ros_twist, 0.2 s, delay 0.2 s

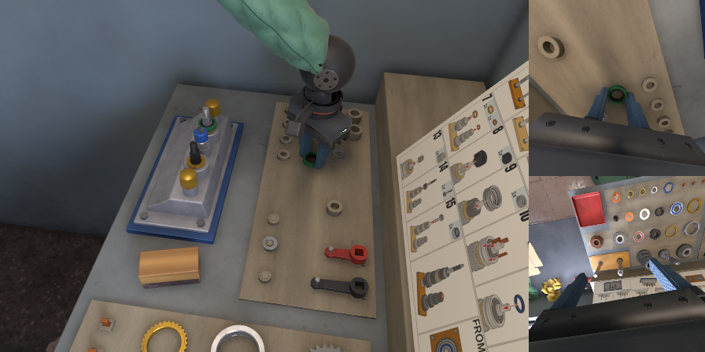R 634 -105 400, 0 0 -100, 0 100 0, 110. L 783 668 23, 0 0 -100, -71 71 0, 32. Base. Camera 710 112 601, -2 65 -76, 100 6 2

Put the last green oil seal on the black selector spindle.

right_twist: {linear: {x: -0.005, y: -0.003, z: 0.003}, angular: {x: 0.00, y: 0.00, z: 0.00}}
right_gripper: {position: 0.110}
left_twist: {linear: {x: -0.183, y: -0.071, z: 0.143}, angular: {x: 0.00, y: 0.00, z: 0.00}}
left_gripper: {position: 0.000}
cmd_vel: {linear: {x: 0.000, y: 0.000}, angular: {z: 0.00}}
